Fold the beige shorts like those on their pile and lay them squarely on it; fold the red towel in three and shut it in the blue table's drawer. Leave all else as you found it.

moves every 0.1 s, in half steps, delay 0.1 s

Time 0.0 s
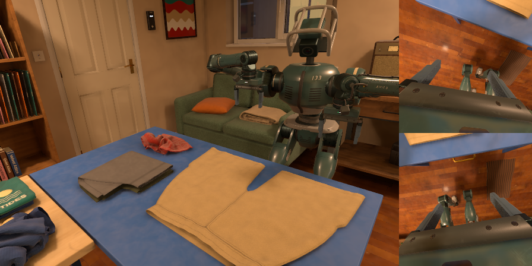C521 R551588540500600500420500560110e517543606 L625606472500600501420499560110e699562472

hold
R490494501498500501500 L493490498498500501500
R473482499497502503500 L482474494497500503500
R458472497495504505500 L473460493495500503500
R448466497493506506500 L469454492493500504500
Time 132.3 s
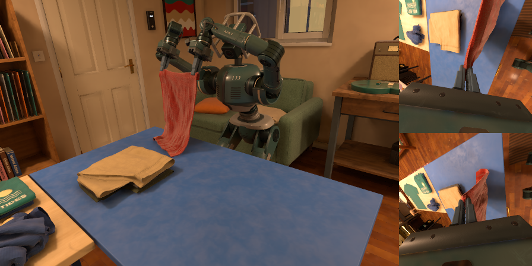C521 R450546569466588467563547561004e444530650 L491546527466588468564547561005e570527511

B482531503
B481533504
B481534504
B480535504
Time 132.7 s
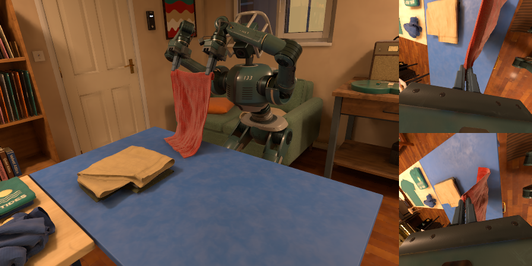C521 R466546564466588467563547562004e459530644 L507546522467588467563547562005e586527507

B479537505
B478538505
B478538504
B477539504
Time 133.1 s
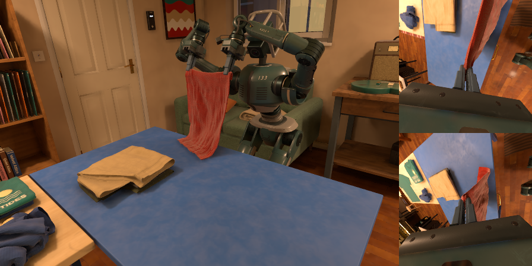C521 R485546557467588466562547563004e476530638 L526546516467588467562547563005e605527502

B477539505
B477540505
B477540505
B477540505
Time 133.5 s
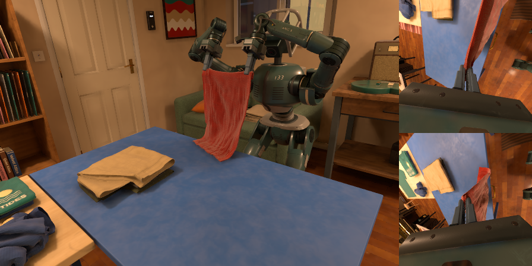C521 R505546551467588466561547564004e495530631 L547546510468588466562547564005e626527498

B478539505
B478538504
B479537504
B479537504
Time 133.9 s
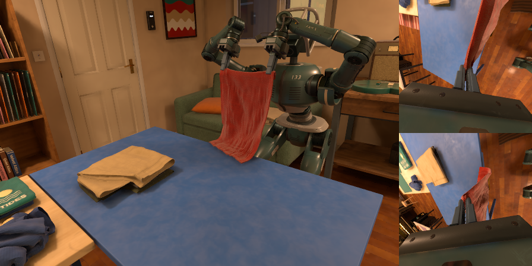C521 R525546545468588466560547564004e514530625 L567546505468588466561547564005e647527493

B479536504
B480534504
B481532504
B482531504
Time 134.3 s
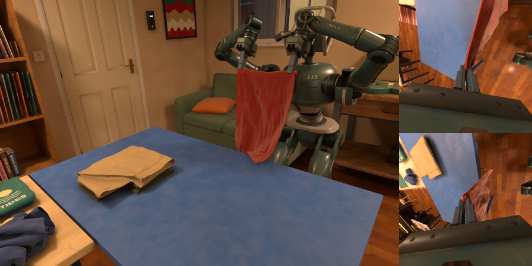C521 R543546540468588465559547565004e531530620 L586546500469588466560547565005e666527489

B483529503
B485527503
B486525503
B487523503
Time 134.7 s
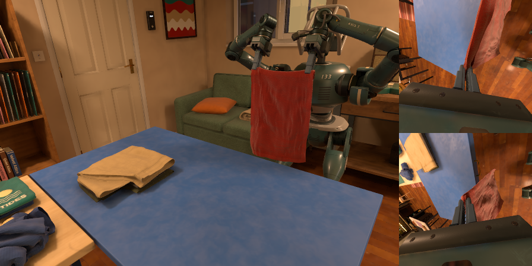C521 R558546535468588465559547566004e545530615 L602546496469588465559547566005e681527486

B488521503
B490518502
B491515502
B492513501
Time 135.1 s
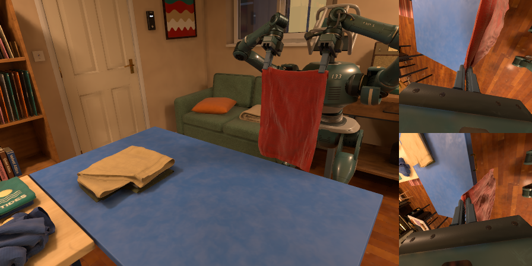C521 R569546532469588465558547566004e556530612 L613546493469588465559547566005e693527484

B494510501
B496508501
B498505501
hold
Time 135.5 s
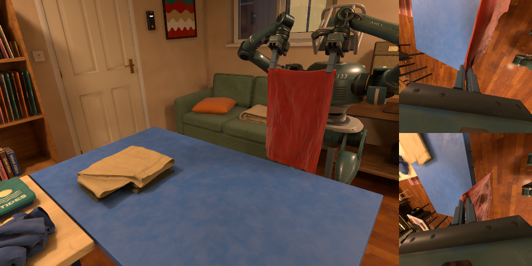C521 R575546531469588464558547566004e561530611 L619546492469588465558547566005e698527483

hold
hold
hold
hold
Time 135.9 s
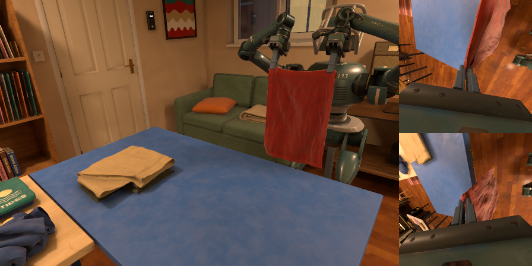C521 R575546531469588464558547566004e561530610 L619546492469588465558547566005e699527483

hold
hold
hold
hold
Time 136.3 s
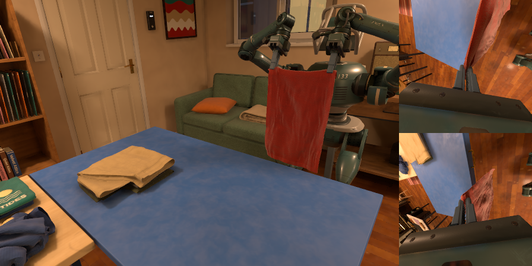C521 R575546531469588464558547566004e561530610 L619546492469588465558547566005e699527483

hold
hold
hold
hold
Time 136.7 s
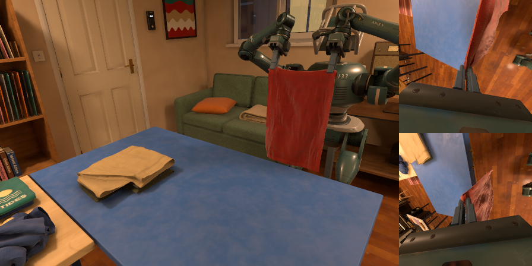C521 R575546531469588464558547566004e561530610 L619546492469588465558547566005e699527483

hold
hold
hold
hold
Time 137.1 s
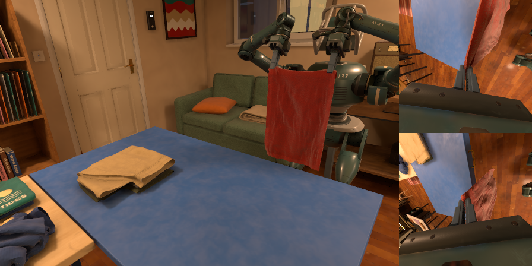C521 R575546531469588464558547566004e561530610 L619546492469588465558547566005e699527483

hold
hold
hold
hold
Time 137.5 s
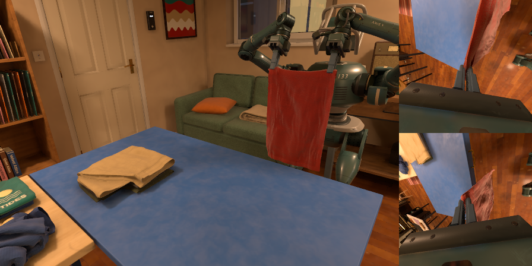C521 R575546531469588464558547566004e561530610 L619546492469588465558547566005e699527483

hold
hold
hold
hold
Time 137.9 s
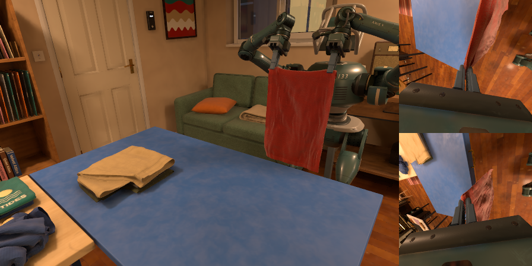C521 R575546531469588464558547566004e561530610 L619546492469588465558547566005e699527483

hold
hold
hold
hold
